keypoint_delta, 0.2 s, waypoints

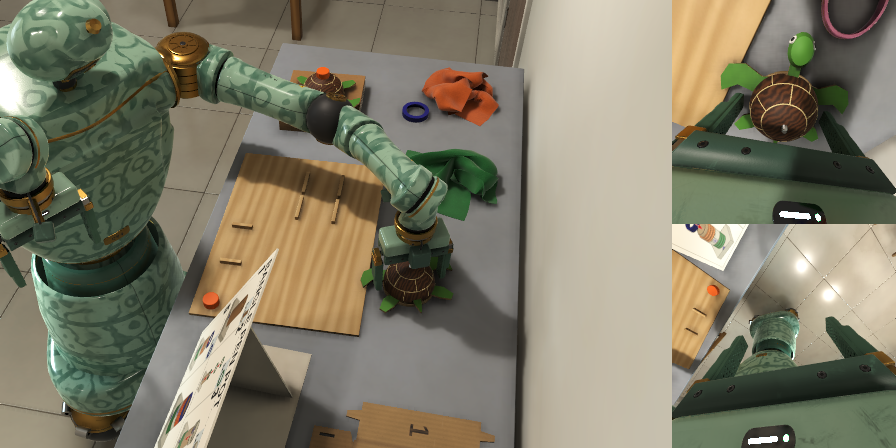R -409 812 677, 0 100 0, -74 0 -68, 110. L 128 1019 800, 0 100 0, 97 0 23, 106. Base. Camera 1047, 0 74 67, 100 0 0

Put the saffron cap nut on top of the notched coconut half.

R500500500 L499471500 B500500500
